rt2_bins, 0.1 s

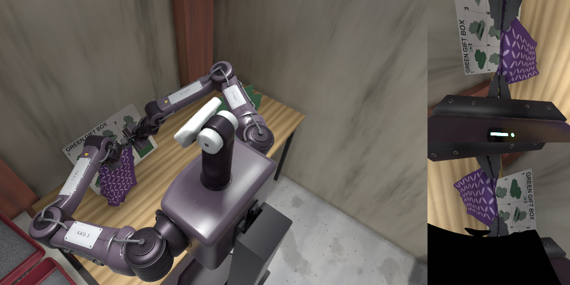R 607 -61 1107, 58 27 -77, 80 -5 59, 2. L 611 48 1105, 60 -4 -80, -80 5 -60, 2. Base. Camera -177 302 2073, 40 -50 -77, -77 -64 1

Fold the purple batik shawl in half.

0 131 128 128 127 126 131 247 129 128 129 128 127 132 255 128 128 128
